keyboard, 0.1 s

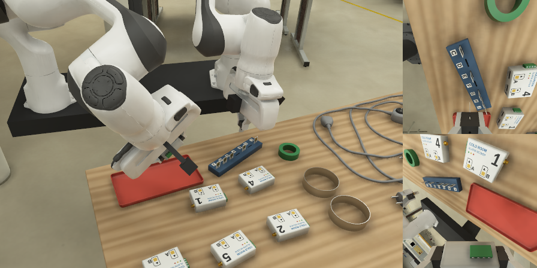R -63 462 582, 27 81 53, -69 54 -48, 55. L 117 503 733, -11 99 -8, 41 -3 -91, 0. Camera 610, 1 59 81, 100 -1 0

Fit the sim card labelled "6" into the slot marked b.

R> x10 L> a6 r5 s3 k3 e4 j2
